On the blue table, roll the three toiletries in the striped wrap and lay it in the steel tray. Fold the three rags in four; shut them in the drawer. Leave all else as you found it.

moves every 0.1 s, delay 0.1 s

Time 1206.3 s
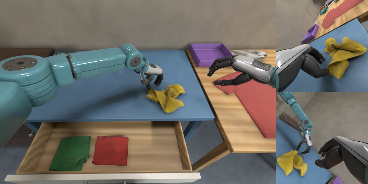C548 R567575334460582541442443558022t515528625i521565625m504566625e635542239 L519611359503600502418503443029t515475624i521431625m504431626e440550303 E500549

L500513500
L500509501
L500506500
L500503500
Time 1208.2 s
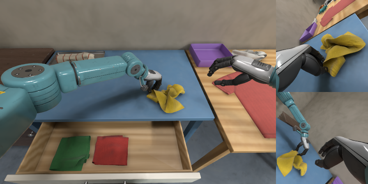C548 R567575334459582541442443558022t515528625i521565625m504566625e635542239 L519618358503600502418503443011t515467624i521440625m504442625e441554303 E500549

L499501498t500495500i500504500m500505500
Lt501495500i500504500m500505500
Lt501495500i500505500m500505500
L500501500t501495500i500505500m500505500
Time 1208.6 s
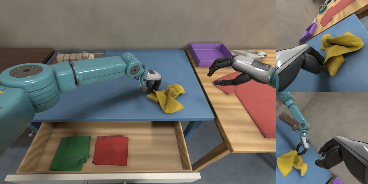C548 R567575334459582541442443558022t515528625i521565625m504566625e635542239 L518618358503600502418503443001t515462624i521444625m504448625e440554303 E500549

Lt500494500i500505500
Lt500495500i500506499
Lt500495498i500503499
Lt501489496i499507497m501506497
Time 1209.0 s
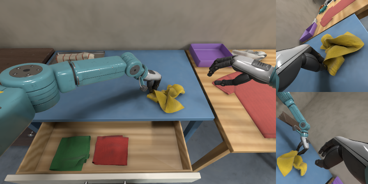C548 R567575334459582541442443558022t515528625i521565625m504566625e635542239 L518617358503600502418503443000t515461626i522448626m504450627e440554303 E500549

Lt501483494i498510496m501507496
Lt502480493i498511496m501508496
Li499510496
hold
